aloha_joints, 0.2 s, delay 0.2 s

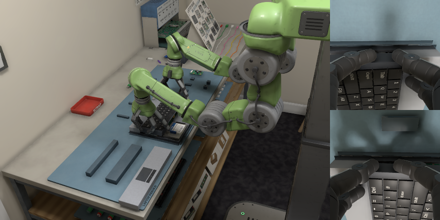R joints -1 -8 61 60 136 139 -50, 529 -153 902, 7 15 -99, -100 0 -8, 16, tips 19 -14 147, 18 18 145, -18 89 139, -18 -35 145. L joints -6 -7 60 61 136 138 -44, 529 113 902, 7 -16 -99, 100 -1 8, 18, tips 19 16 146, 18 -18 145, -18 -90 139, -18 35 146. Torso joints 715. Base. Camera -37 1088 1726, 36 -75 -55, -91 -40 -6
[-0.106, -0.122, 1.046, 1.060, 2.376, 2.414, -0.772, 0.14, 0.019, 0.016, 0.146, 0.018, -0.018, 0.145, -0.018, -0.090, 0.139, -0.018, 0.035, 0.146, -0.014, -0.141, 1.069, 1.053, 2.368, 2.434, -0.873, 0.13, 0.019, -0.014, 0.147, 0.018, 0.018, 0.145, -0.018, 0.089, 0.139, -0.018, -0.035, 0.145, 0.715, 0.000, 0.000, 0.000]

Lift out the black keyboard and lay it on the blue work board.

[-0.108, -0.126, 1.087, 1.047, 2.359, 2.467, -0.796, 0.16, 0.017, 0.017, 0.146, 0.018, -0.019, 0.146, -0.018, -0.089, 0.138, -0.018, 0.035, 0.146, -0.019, -0.144, 1.106, 1.044, 2.357, 2.486, -0.888, 0.15, 0.017, -0.017, 0.147, 0.018, 0.019, 0.146, -0.018, 0.090, 0.139, -0.018, -0.036, 0.145, 0.715, 0.000, 0.000, 0.000]
